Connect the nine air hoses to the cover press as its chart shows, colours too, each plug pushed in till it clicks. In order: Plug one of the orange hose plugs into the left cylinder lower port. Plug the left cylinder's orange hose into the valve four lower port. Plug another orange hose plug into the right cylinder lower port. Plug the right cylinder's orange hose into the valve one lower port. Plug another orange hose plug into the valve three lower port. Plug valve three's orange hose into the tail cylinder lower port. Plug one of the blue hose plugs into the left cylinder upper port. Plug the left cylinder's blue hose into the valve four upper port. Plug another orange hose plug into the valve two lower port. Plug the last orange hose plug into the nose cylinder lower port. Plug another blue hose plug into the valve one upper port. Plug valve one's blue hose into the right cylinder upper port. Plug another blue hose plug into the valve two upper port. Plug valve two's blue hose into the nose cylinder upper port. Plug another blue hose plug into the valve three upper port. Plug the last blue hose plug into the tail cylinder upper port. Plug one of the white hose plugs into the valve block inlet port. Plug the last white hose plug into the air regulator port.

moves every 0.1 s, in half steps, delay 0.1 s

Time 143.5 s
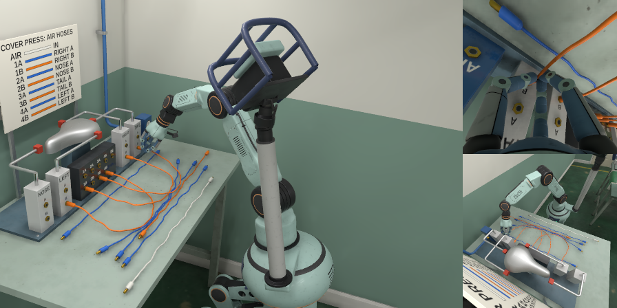C527 R426724679451587506487500401002t500486645i509501649m499505647e509638613

Rt500512495i474489483m517486486
Rt500513494i474489482m518486485
R484504499i473488481m519485484
R494504497t500514493i472488480m520485483
R505502497t500515493i471487479m521484482
R505502497t500516492i470487478m522484480
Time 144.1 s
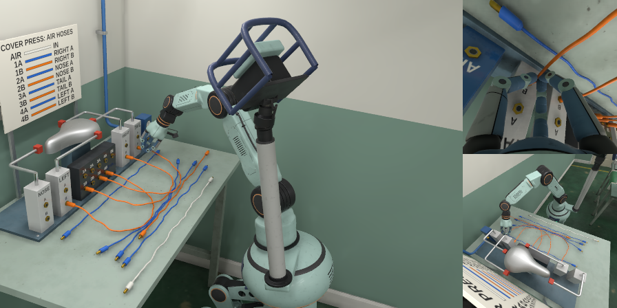C527 R426724679451587506487500401002t500486645i508501649m498504647e509638613

Rt500517491i469487477m523485480
Ri469487476m524484479
Rt500518490i468487475m524484478
Rt500502497i483496489m509493492
Rt500477499i499505498m494502500
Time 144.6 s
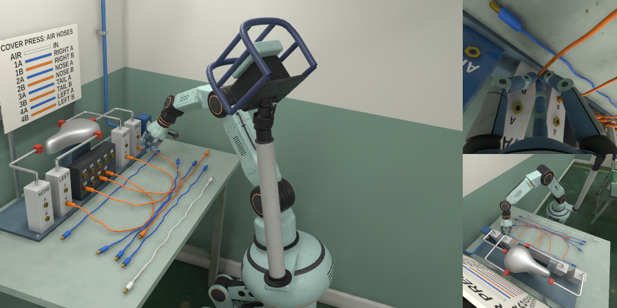C527 R427724679450586506487500401000t500486645i508499648m499502646e510637613

Rt500481497
Rt500480497
Rt500490500
Rt500498503
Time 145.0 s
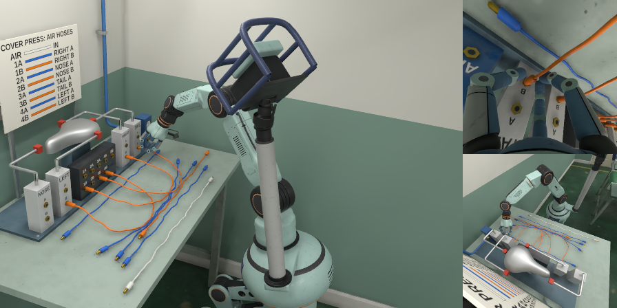C527 R427724679450587506488500401018t500465642i507504647m493504646e510637613

Rt500502504
hold
hold
hold
